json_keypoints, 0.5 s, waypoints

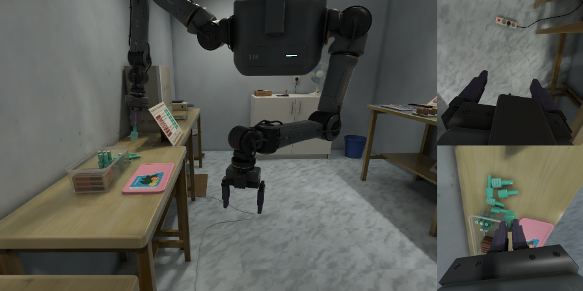R 116 -603 183, 16 -10 -98, -63 76 -18, 14. L 390 -38 14, 0 0 -100, 0 -100 0, 94. Base. Camera 1043 107 408, -91 -30 -29, -31 95 -1
{"right": {"points": [97.5, -590.1, 300.5, 127.0, -615.7, 185.7, 105.6, -589.8, 179.6]}, "left": {"points": [390.3, -37.8, 133.8, 390.5, -94.7, 13.8, 390.4, 19.3, 13.9]}, "base": [0.0, 0.0, 0.000]}

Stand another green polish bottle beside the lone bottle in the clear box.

{"right": {"points": [145.9, -622.1, 306.9, 166.6, -622.4, 187.5, 133.4, -626.0, 186.5]}, "left": {"points": [390.4, -37.6, 133.8, 390.4, -94.7, 13.8, 390.4, 19.3, 13.8]}, "base": [0.0, -0.1, 0.000]}
